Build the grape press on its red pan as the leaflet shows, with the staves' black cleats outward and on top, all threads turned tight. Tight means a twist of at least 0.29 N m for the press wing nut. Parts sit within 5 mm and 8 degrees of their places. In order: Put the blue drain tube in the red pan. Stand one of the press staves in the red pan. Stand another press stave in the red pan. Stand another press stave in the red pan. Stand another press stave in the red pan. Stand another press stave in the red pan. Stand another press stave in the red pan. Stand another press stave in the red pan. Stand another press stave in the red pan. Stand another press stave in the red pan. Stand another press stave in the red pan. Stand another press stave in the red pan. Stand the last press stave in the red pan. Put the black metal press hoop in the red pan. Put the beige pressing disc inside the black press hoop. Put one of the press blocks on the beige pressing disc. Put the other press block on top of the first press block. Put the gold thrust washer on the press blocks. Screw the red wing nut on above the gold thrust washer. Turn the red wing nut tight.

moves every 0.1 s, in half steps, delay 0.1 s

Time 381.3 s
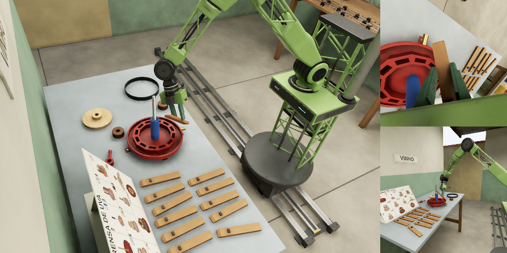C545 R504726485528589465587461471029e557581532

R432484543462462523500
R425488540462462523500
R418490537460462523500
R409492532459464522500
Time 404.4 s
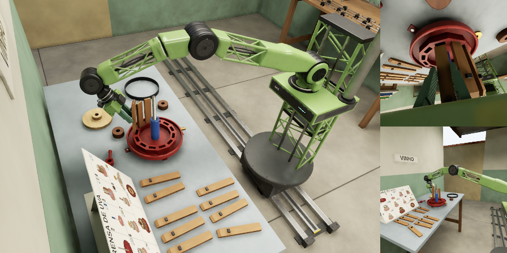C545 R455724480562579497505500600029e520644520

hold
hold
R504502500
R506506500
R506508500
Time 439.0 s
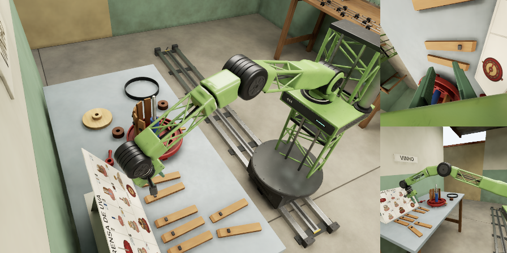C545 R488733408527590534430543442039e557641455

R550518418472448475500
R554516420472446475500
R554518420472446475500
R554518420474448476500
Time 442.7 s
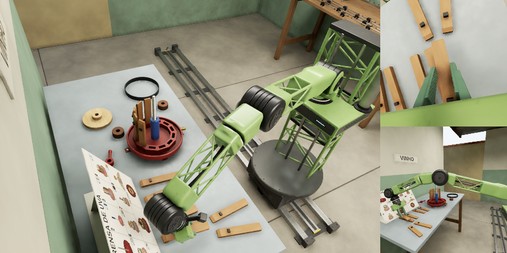C545 R519744369537589525530514406029e571653433

R449476579526540540500
R450476582526540540500
R449478584529542539500
R450474585529542539500
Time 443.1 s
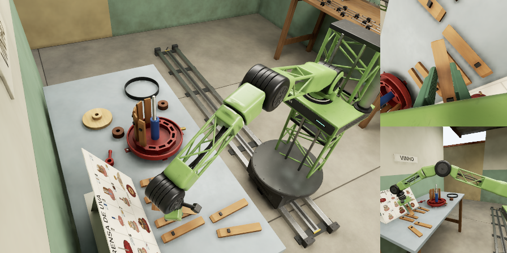C545 R508740386519592534493536407029e572638440

R451476583526542540500
R451476583525540541500
R450474585526540540500
R452476586528542541500
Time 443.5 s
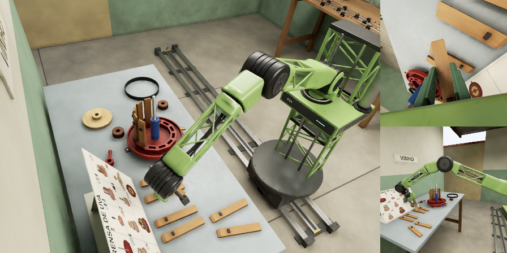C545 R498734404506588548453544424029e570630446

R454476587527542542500
R456474587525540541500
R456472587525540541500
R457474586525540541500
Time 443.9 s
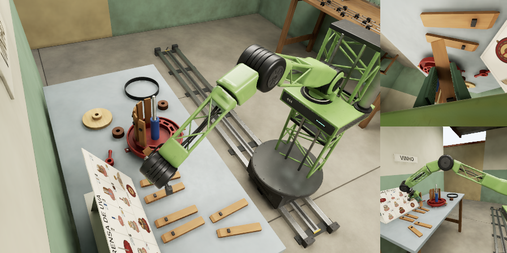C545 R488729423498578563421537452029e567628451

R458478587528540541500
R460480588526540540500
R466484586524540539500
R477492581522532531500
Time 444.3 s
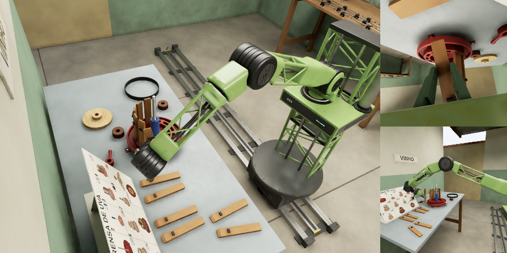C545 R478724442497564577402515484029e561630457

R489504569520524518500
R499508552514514508500
R503510531508506502500
R507504513503502499500
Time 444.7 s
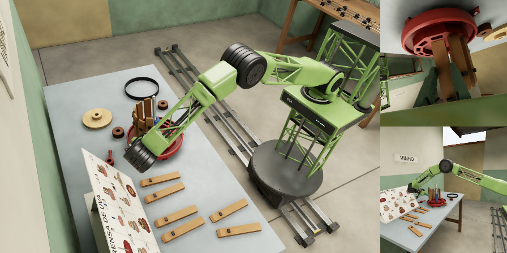C545 R475724457503553585400500504029e555634462

R503502504
hold
hold
hold
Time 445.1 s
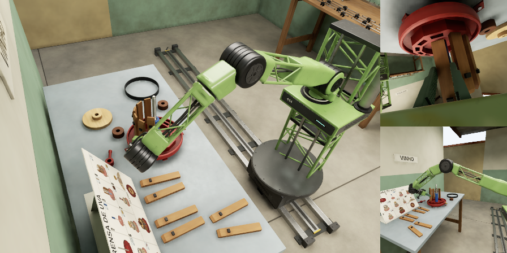C545 R476724459504552586400500505029e555634462

R499504502
R500508504
R500510504
R500510504
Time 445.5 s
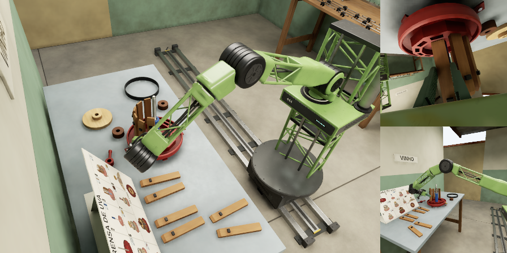C545 R476725460504552586400500505029e555634463

R501512503
R502512501
R500512500
R500512500
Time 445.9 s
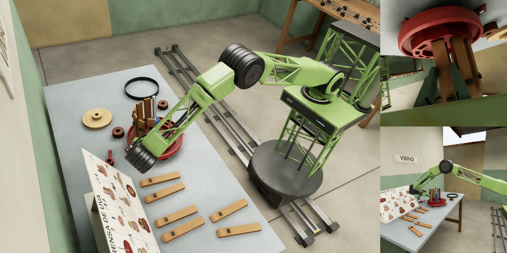C545 R476728460504552586400500505029e554635463

R500512500
R500512500
R500512500
R500510500
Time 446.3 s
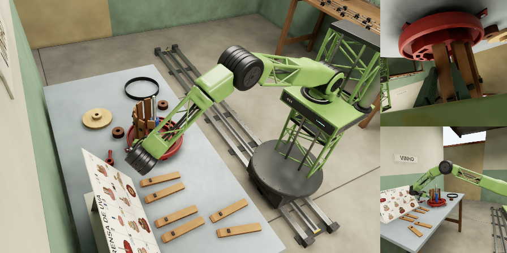C545 R476731460504552586400500505029e554636462

R500510500
R500512500
R500512500
R500510500
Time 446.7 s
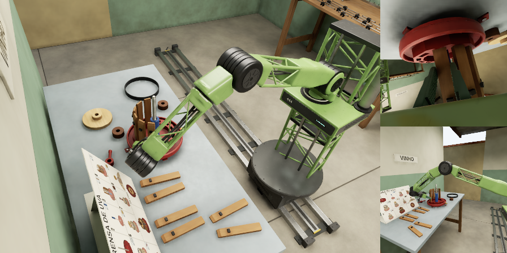C545 R476733460504552586400500505029e553638462

R500508500
hold
hold
R500500500500500500500
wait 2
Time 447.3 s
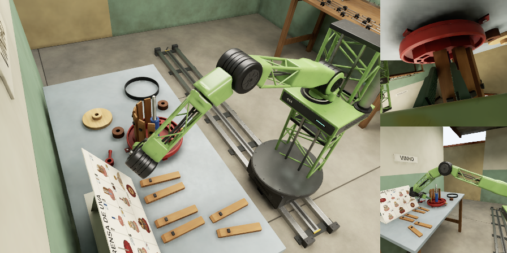C545 R476734460504551586400500505029e553639461

hold
R500502500500500500510
R500502500500500500506
R499504502498500499500
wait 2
R500504500
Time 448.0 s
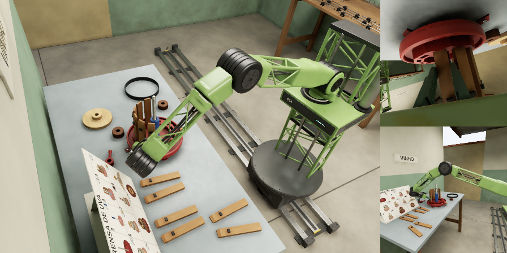C545 R476734460504552585400500505029e553639462

hold
hold
hold
R500498500
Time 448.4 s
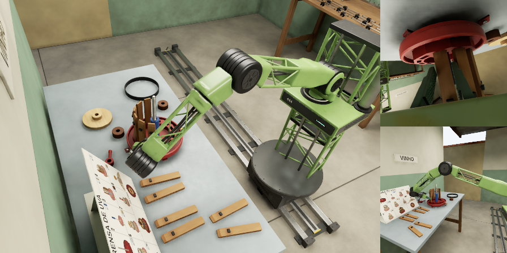C545 R476734460504552585400500505035e553639462

R499496493
R499490481
R498486462498498499500
R496486434491490495500
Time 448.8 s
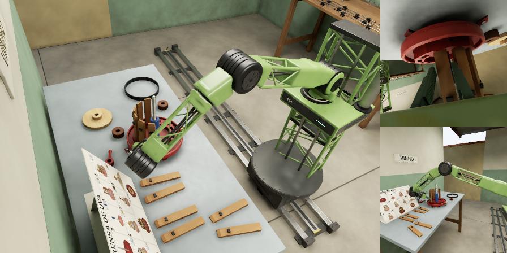C545 R476733458504552585400500505035e553639461

R499492412484480487500
R512502413481470473500
R522510423477462464504
R529514427474458460500
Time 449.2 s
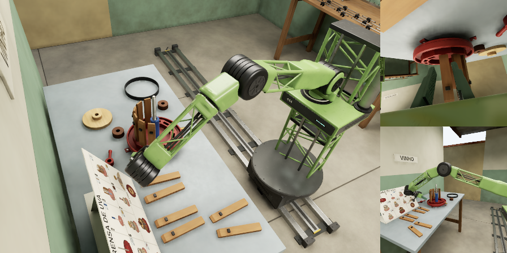C545 R476732442499560580401511491035e558640454

R531514428475458459500
R531514428475458459500
R534514427475460459500
R535512430475460459500
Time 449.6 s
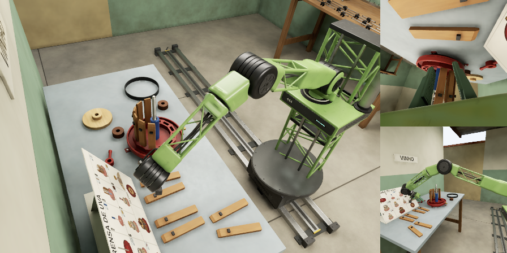C545 R483735426497574567417535457039e564635450

R536514428474458460500
R537512429474458460500
R537512429476458461500
R536514431476458461500
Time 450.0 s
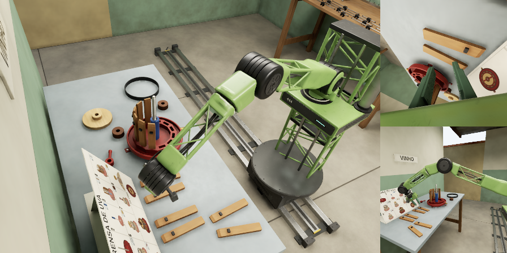C545 R491737410502586552448545427039e567633447

R539512430474458460500
R540512433474458460500
R542516434474458460500
R542514434473458462500
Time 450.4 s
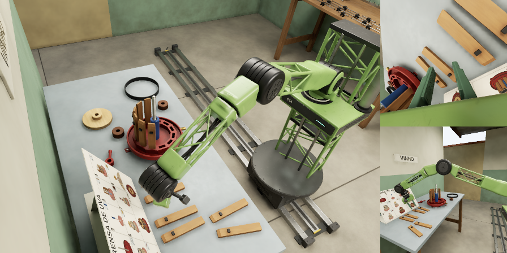C545 R499740395514592538488539409039e568637444

R542510434473458462500
R543510435474458460500
R542514441476460461500
R539518455480466466500
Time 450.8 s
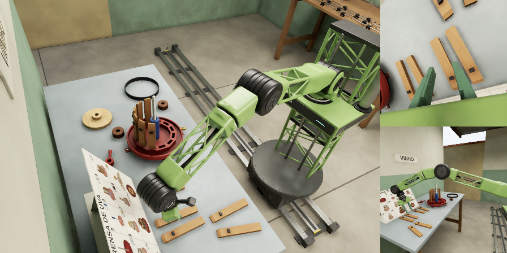C545 R509742380531591527527518406039e568646440

R534522468485474473500
R527522485492484482500
R517518498499494490500
hold
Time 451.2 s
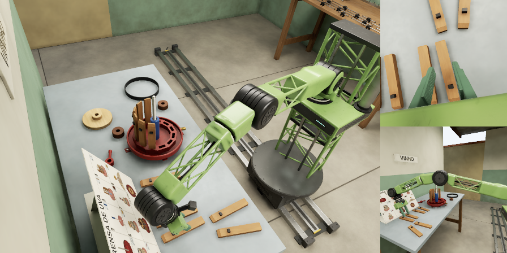C545 R516747373543587524548500412039e567657436

hold
hold
hold
R503516502
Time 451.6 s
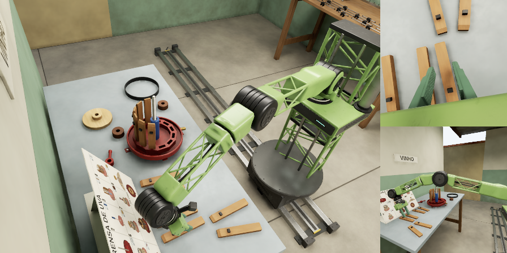C545 R517748374545586525548500412039e567658436

R507528504501498498500
R507532504
R505530503500500500500
R505522503
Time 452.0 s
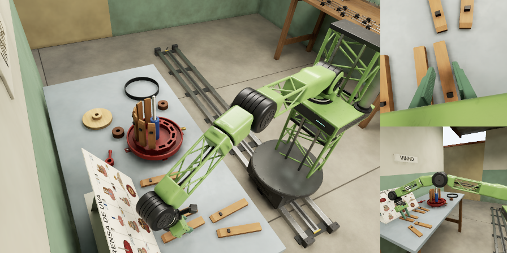C545 R518753374545585525549500413039e566660435

R503516502
R502510501
R500504500500500500476
hold
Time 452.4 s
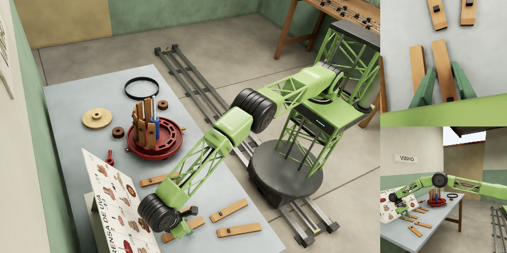C545 R519756375545586525549500413039e566661435

R500500500
hold
R500498500
R500482500
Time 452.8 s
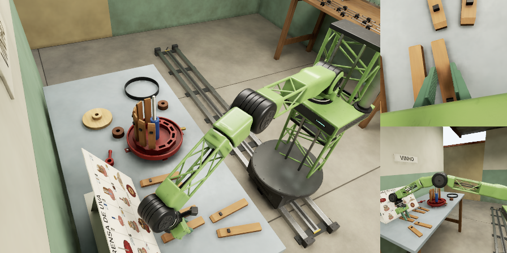C545 R519757374545586525549500413029e566661435

R498462503501502503500
R487446523505512516500
R474442543509522533500
R465450563514532545500
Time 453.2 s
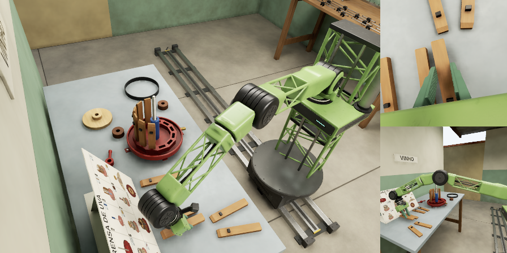C545 R517750376542587525545504411029e568653437

R461466574516536550500
R460472583517538551500
R462470589519538552500
R462472589519540552500
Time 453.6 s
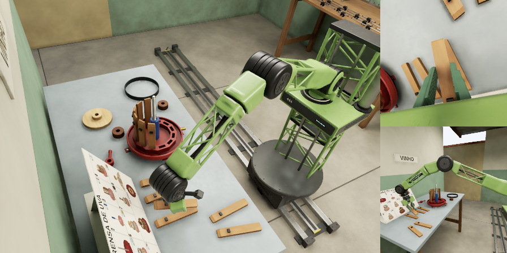C545 R510741392517595528515525404029e573627445

R462470589519540552500
R463468591516538553500
R463468591516538553500
R463468594515538554500
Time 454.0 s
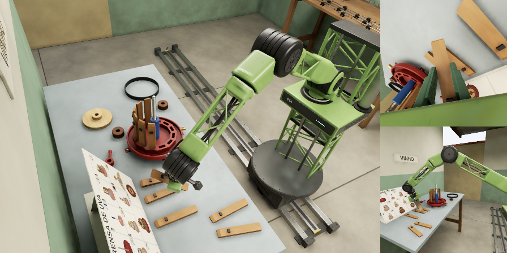C545 R501735412490592539475536410029e577612452

R463470594515538554500
R467468596515538554500
R467468596515538554500
R469470597515538554500
